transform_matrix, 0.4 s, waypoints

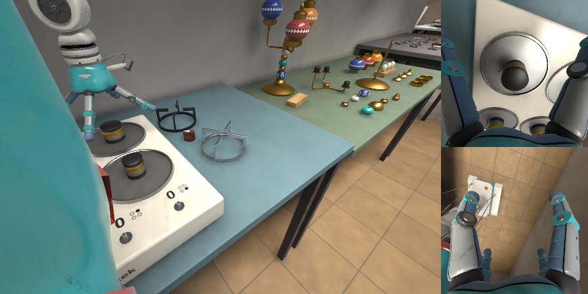R 303 -368 348, 1 0 -100, -49 -87 -1, 126, tips 0 -73 123, 72 0 123, 0 72 123, -72 0 123. L 167 540 116, 0 0 -100, 88 -47 0, 126, tips 0 105 99, 102 0 103, 0 -104 100, -104 0 100. Base. Head 52 38. Camera 129 68 340, 49 62 -61, 78 -62 0
right matrix: 0.870 -0.493 0.011 0.303 -0.493 -0.870 0.005 -0.368 0.007 -0.009 -1.000 0.348; gripper: 0.126; thumb: 0.000 -0.073 0.123; index: 0.072 0.000 0.123; middle: 0.000 0.072 0.123; ring: -0.072 0.000 0.123
left matrix: 0.473 0.881 -0.004 0.167 0.881 -0.473 -0.003 0.540 -0.005 -0.003 -1.000 0.116; gripper: 0.126; thumb: 0.000 0.105 0.099; index: 0.102 0.000 0.103; middle: 0.000 -0.104 0.100; ring: -0.104 0.000 0.100
base: 0.000 0.000 0.000
head: 0.902 0.659

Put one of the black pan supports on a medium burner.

right matrix: 0.870 -0.493 0.011 0.304 -0.493 -0.870 0.005 -0.368 0.007 -0.010 -1.000 0.347
left matrix: 0.474 0.881 -0.008 0.228 0.881 -0.474 0.000 0.568 -0.004 -0.007 -1.000 0.146; thumb: 0.000 0.094 0.109; index: 0.085 0.000 0.115; middle: 0.000 -0.093 0.110; ring: -0.093 0.000 0.110
head: 0.900 0.658
